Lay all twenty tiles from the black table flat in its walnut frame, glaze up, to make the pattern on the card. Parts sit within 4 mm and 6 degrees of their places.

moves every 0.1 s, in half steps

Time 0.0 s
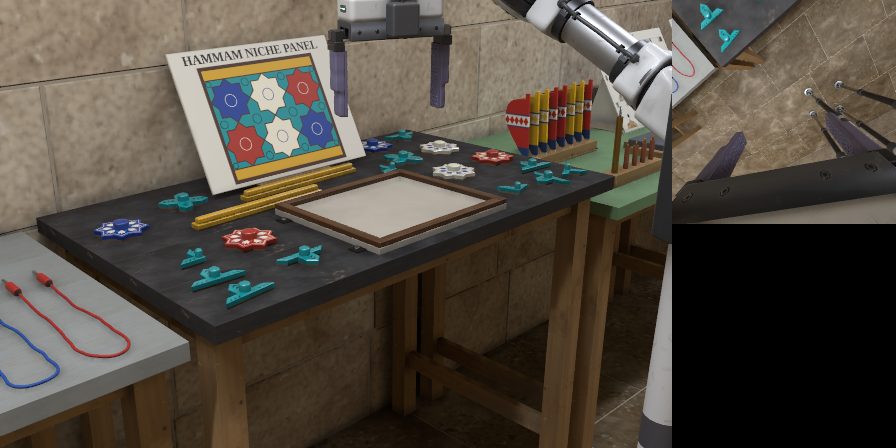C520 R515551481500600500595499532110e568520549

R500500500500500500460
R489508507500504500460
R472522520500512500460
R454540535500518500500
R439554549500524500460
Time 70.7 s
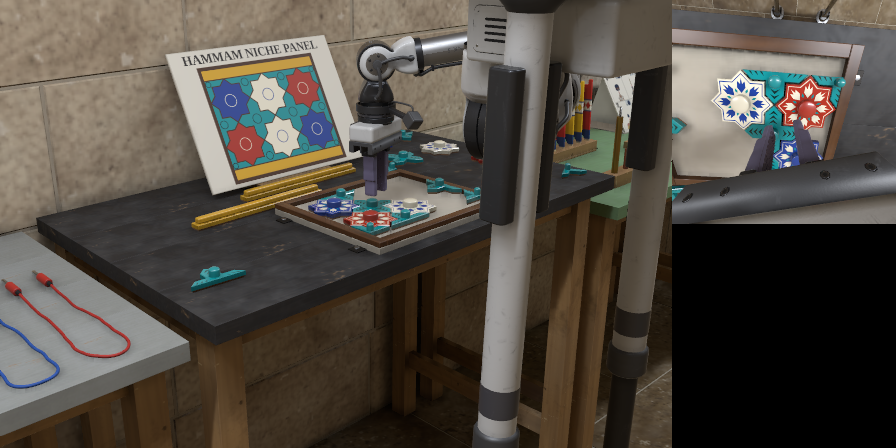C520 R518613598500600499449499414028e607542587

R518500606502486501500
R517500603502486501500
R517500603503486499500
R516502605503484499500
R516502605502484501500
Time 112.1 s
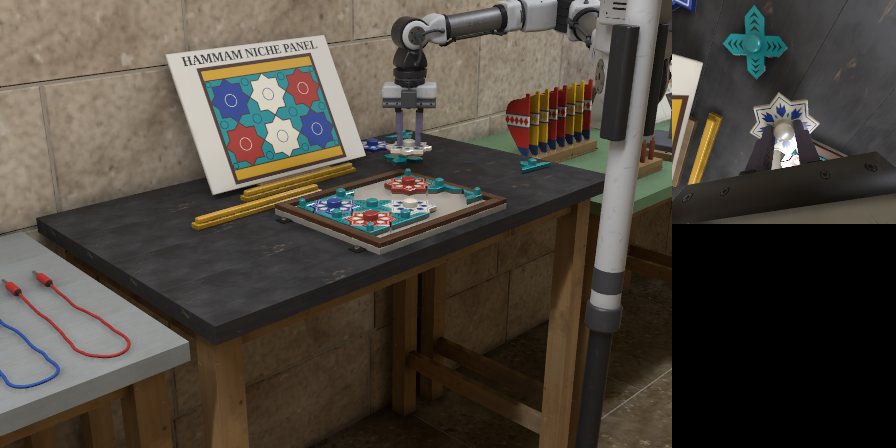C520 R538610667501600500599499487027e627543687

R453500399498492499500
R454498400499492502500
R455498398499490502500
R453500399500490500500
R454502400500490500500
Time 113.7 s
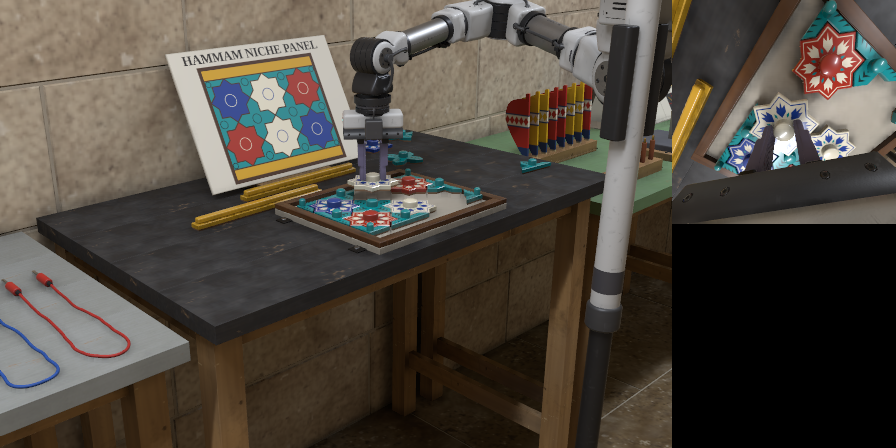C520 R517614621501600500600499501027e587543677

R500510500499500502500
R500520500
R500526500
R500524500
R500520500
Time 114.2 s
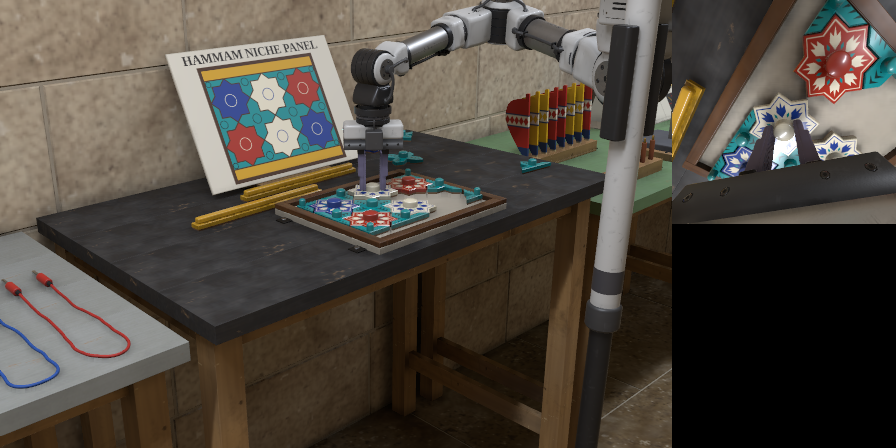C520 R517620621500600500600500501027e587546678

R500514500500500500511
R500508500
hold
hold
hold
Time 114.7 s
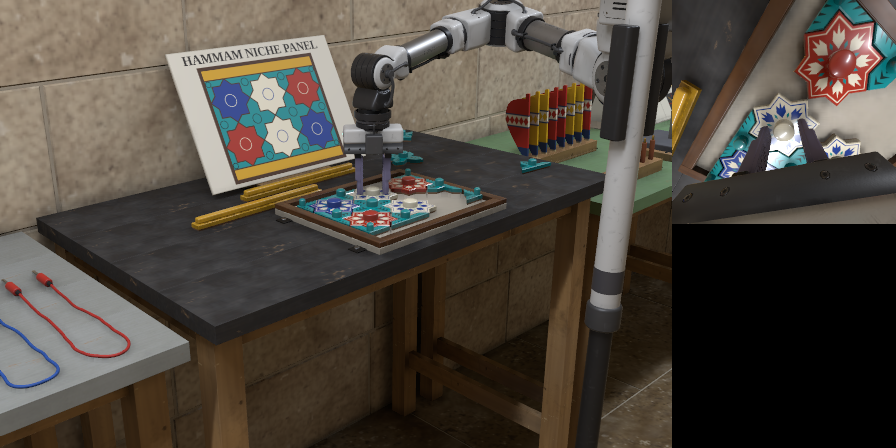C520 R517621621500600500600500501038e586547678

hold
R502496501
R505476504500498500500
R513458511
R536460538500494500500
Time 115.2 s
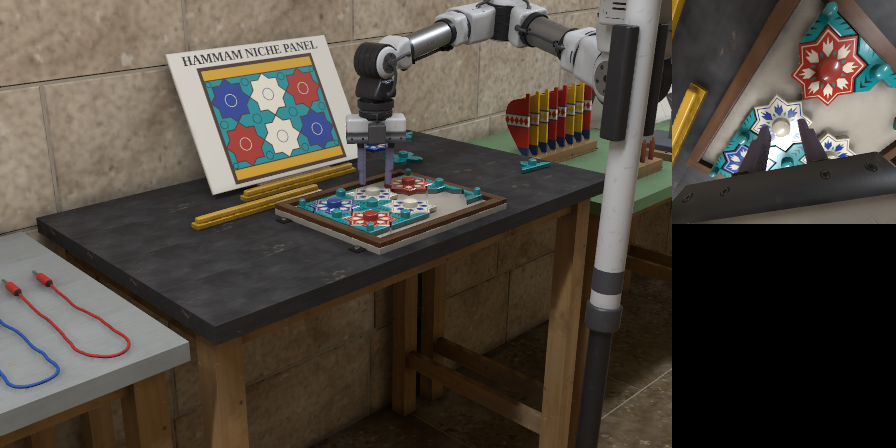C520 R520616623500600500600500503038e589544678

R558474565500488500506
R567488580500486500500e599502537
R566494584500486500500
R560498589501484498500
R555498593501484498500
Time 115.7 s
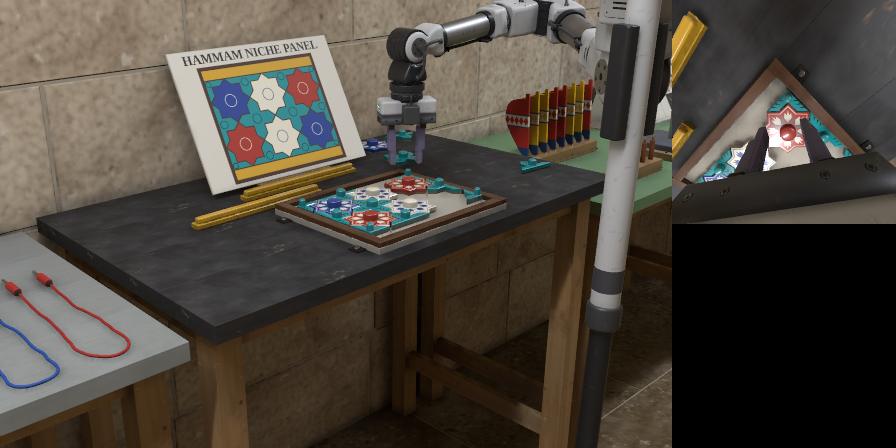C520 R536613646500600500599500517044e614544687

R547498597500484500500
R539500602500484500500
R529500605501482498500
R520500607501482498500
R509500607500482500500
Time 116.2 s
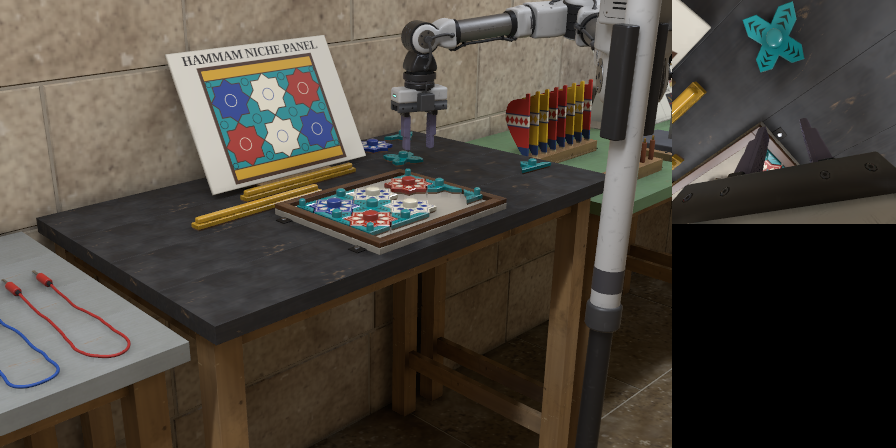C520 R545613674500600499595500532044e633547688

R499502608502482501500
R487502605502484501500
R477502604502484501500
R467502603503482499500
R461504601503484499500
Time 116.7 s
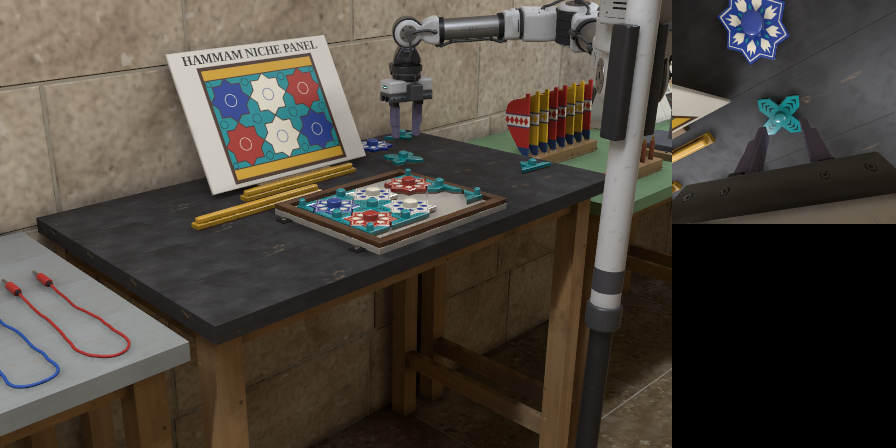C520 R539613703500600499588500547044e630550689

R451504597502484501500
R446506594502486501500
R444512582502488501500
R448516571502488501500
R456514553502490501500
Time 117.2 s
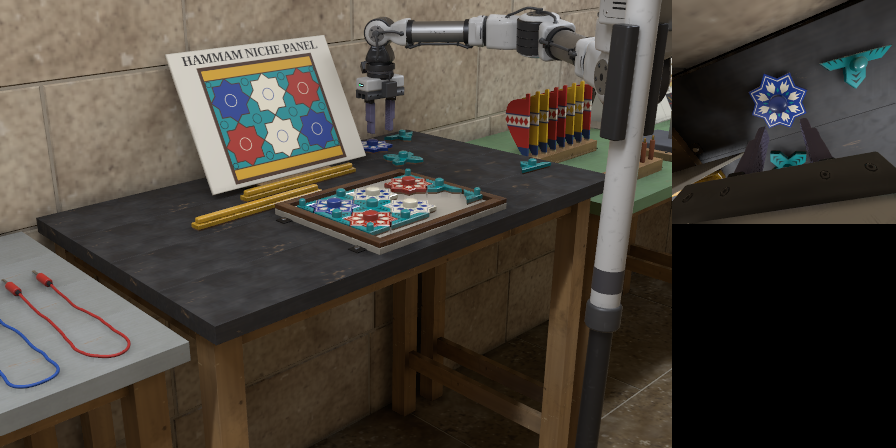C520 R526616725500600499582500558044e609555687

R469512536502494501500
R481506519
hold
hold
hold
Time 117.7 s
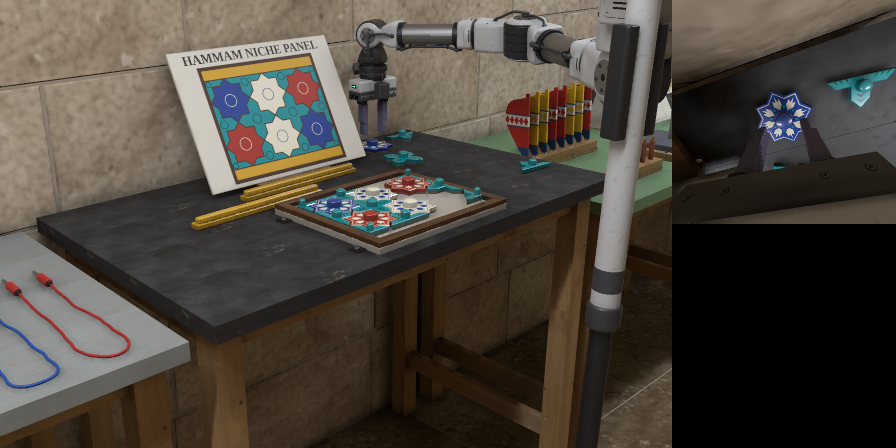C520 R523617729500600499581500559044e602557685

hold
R497516501
R497532501
R499536502
R500530500
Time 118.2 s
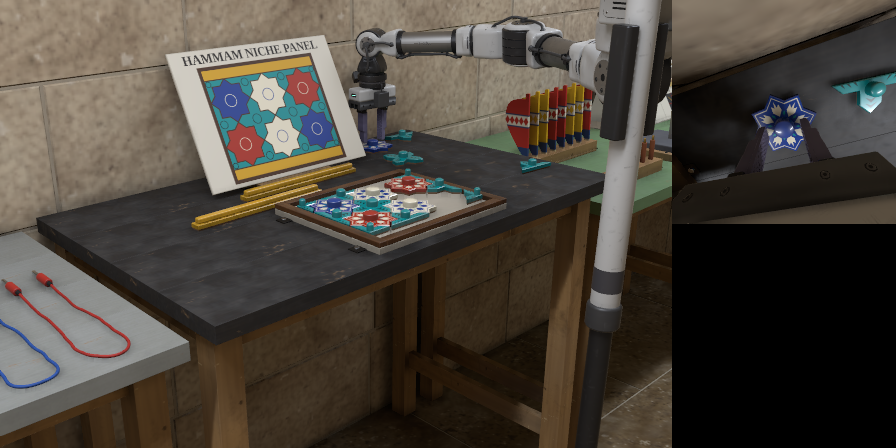C520 R523624729500600499581500559044e602559685

R500516500502500501500
hold
R500500500
R500500500500500500480
hold
hold
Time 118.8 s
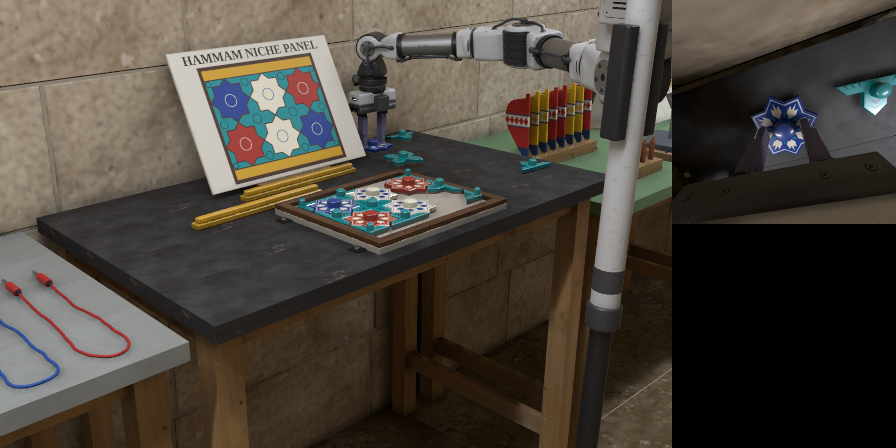C520 R523625729500600500581500559036e602560686

hold
R500496500
R500474500
R502450494
R519440469
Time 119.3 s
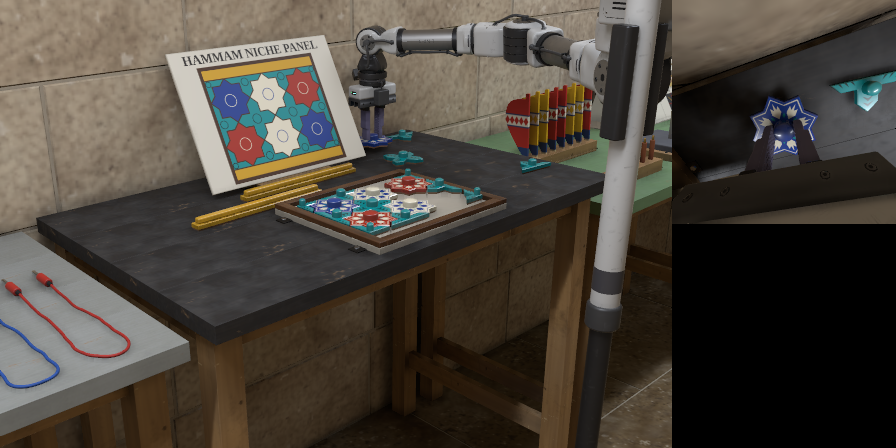C520 R523620728500600500581500559027e602557686

R537444441500502500500
R548462422
R552482410498502499500
R550492403
R547494402498504499500
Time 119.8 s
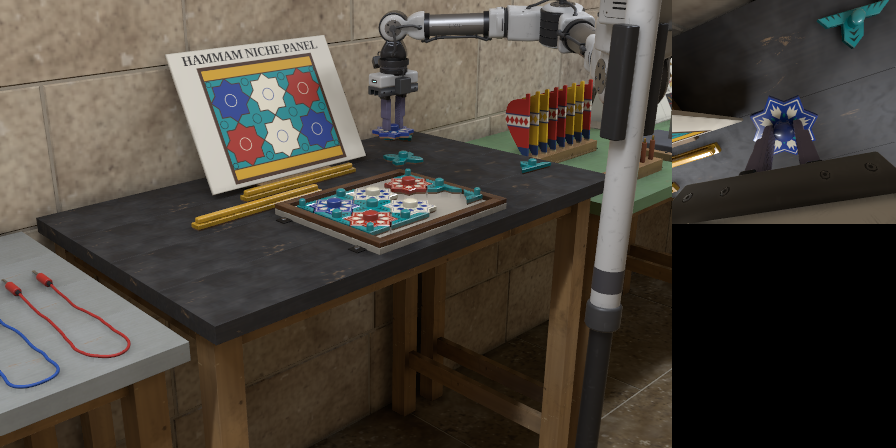C520 R535611708500600501581500558027e624550689

R545496401
R541498400498502499500
R536500396498502499500
R532500395498504499500
R530498396
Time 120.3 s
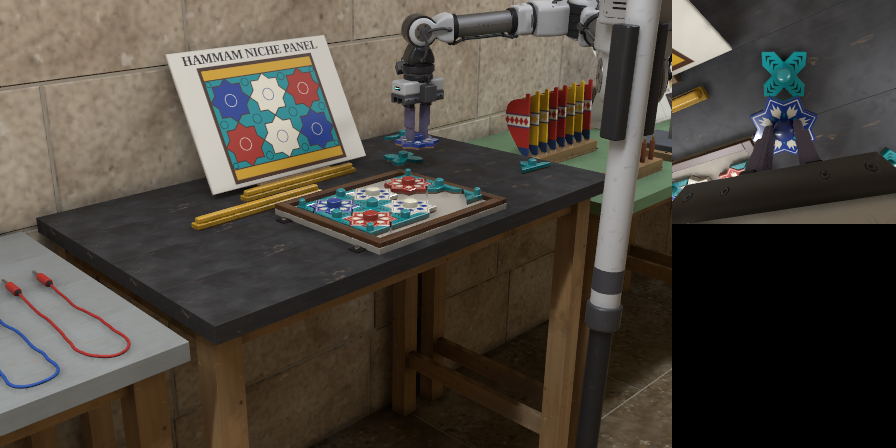C520 R546610681500600501583500556027e636546688

R528498395498502499500
R522500393498502499500
R518500392498502499500
R515500391498502499500
R510500391498504499500
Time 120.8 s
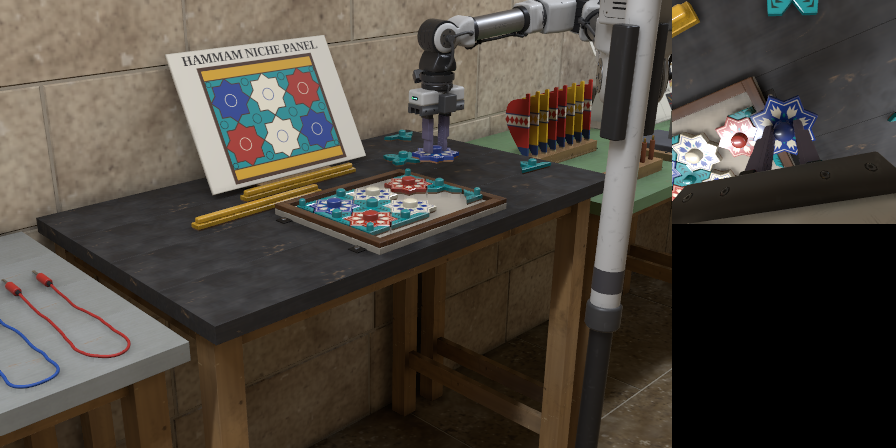C520 R552610652500600501584500554027e634543687

R506500392
R503500393498502499500
R502500401
R499502413500502500500
R496502431
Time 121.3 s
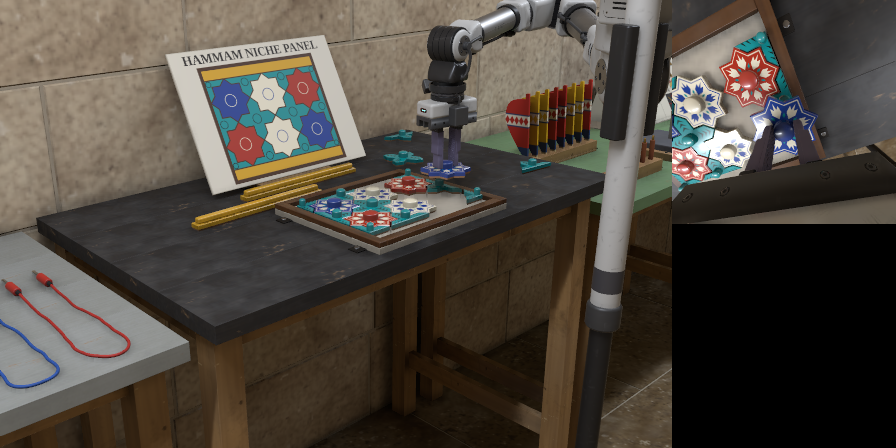C520 R553610625500600501586499552027e618539686

R497504453
R500514477
R501522492
R499516497
hold
